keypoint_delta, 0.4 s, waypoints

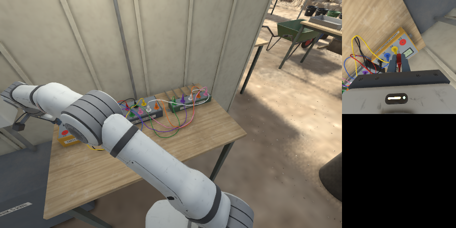R -522 530 458, -14 94 30, -96 -20 18, 12. Base. Camera 732, 0 72 69, 100 0 0

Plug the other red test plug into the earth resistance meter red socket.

R450561500512477551533489537 B500500500
